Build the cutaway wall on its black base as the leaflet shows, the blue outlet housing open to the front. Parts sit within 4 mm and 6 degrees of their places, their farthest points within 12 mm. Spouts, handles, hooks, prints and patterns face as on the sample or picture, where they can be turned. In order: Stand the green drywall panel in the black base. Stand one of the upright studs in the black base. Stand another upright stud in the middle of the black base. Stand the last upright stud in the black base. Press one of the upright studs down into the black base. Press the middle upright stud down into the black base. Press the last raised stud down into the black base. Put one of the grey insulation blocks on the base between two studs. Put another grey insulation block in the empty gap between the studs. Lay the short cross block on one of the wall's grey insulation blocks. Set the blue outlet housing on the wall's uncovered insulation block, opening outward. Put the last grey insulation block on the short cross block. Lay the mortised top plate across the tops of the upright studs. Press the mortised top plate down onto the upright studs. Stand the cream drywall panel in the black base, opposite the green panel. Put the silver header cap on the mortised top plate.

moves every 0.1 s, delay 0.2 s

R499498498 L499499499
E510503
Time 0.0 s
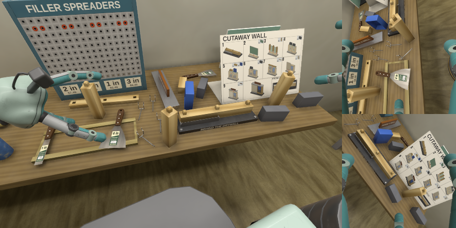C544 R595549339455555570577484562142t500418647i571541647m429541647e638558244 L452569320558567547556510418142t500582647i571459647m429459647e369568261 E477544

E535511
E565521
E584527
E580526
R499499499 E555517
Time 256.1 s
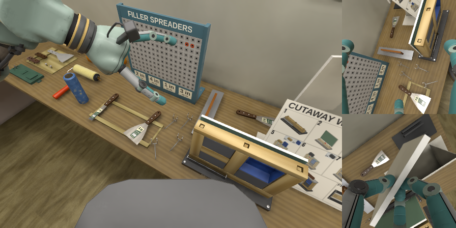C552 R633572355521598503496504400004t500485646i505505645m494505644e627541287 L490567332571567521520510402142t500582647i571459647m429459647e390565309 E500552

R442449520506490500500
R443449519506490499500
R446449518506489496500e464464519
R450451516505487493500e463465518
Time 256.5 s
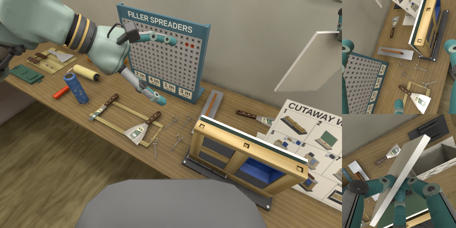C552 R616558363519598511507510401004t500485646i505505645m494505644e620530292 L490567332571567521520510402142t500582647i571459647m429459647e390566309 E500552

R458457513504487491500
R468465509503489491500
R480477504502493493500
hold
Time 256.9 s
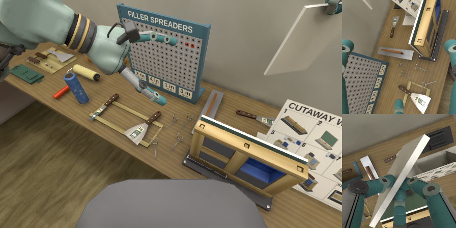C552 R601543369523595518521514403004t500485646i505505645m494505644e610519297 L490567332571567521520510402142t500582647i571459647m429459647e390566309 E500552

hold
hold
hold
hold
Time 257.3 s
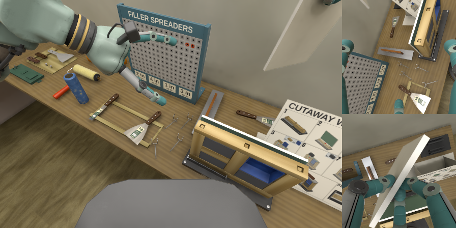C552 R598540370527594521526514404004t500485646i505505645m494505644e606515299 L490567332571567521520510402142t500582647i571459647m429459647e390566309 E500552

hold
B501507496
B502518488
B505532478
R491496499 B507543471
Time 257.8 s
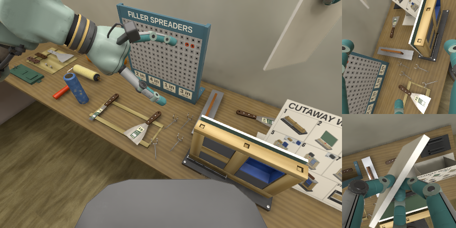C552 R598540370527594521526514404004t500485646i505505645m494505644e605515299 L490567332571567521520510402142t500582647i571459647m429459647e389566309 E500552

B508553466
B509559462
B510562459
B510561458
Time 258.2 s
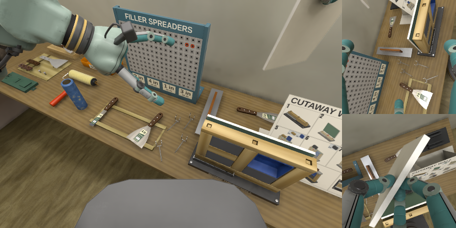C552 R596540370527594521526514404004t500485646i505505645m494505644e603515299 L488567332571567522520510403142t500582647i571459647m429459647e387566308 E500552

B509558460
B509551465
B507542472
B505531479
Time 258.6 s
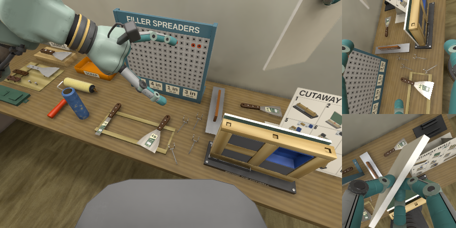C552 R598539370527594521526514404004t500485646i505505645m494505644e607515299 L490567332572567521520510402142t500582647i571459647m429459647e391566309 E500552

B502519487
B501509494
B499510494
B497520486
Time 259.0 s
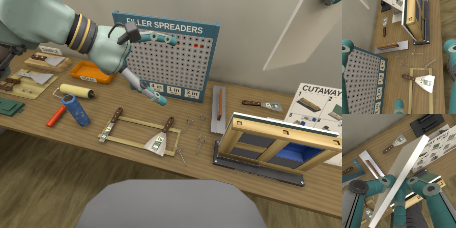C552 R599539370527594521526513404004t500485646i505505645m494505644e609515298 L491567332572566521520510402142t500582647i571459647m429459647e393565309 E500551

B495534476
B495546470
B494555465
B494561461
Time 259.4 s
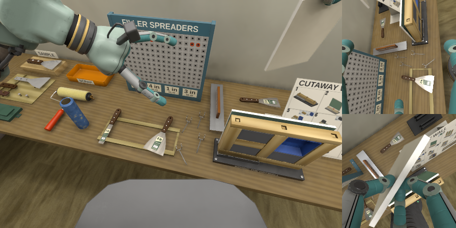C552 R597541370526594520525514404004t500485646i505505645m494505644e602515298 L489567331571568521519510402142t500582647i571459647m429459647e386565308 E500551

B494562459
B494560459
B494555462
B495549467
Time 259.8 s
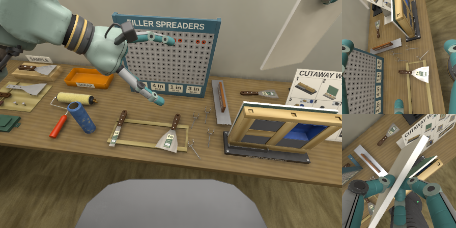C552 R597539370528594521526514404004t500485646i505505645m494505644e607515300 L489567332572566522520510403142t500582647i571459647m429459647e391566309 E500552

B496539474
B497528482
B498515491
B498508495
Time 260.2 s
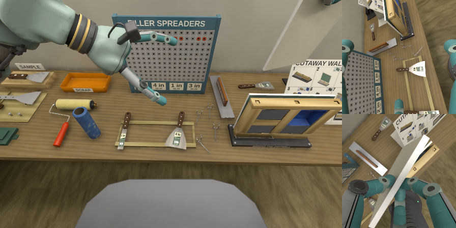C552 R598540370527594521526514404004t500485646i505505645m494505644e607515299 L490567332572567521520510402142t500582647i571459647m429459647e391566309 E500552

B495512491
B490525481
B485538472
B481549466
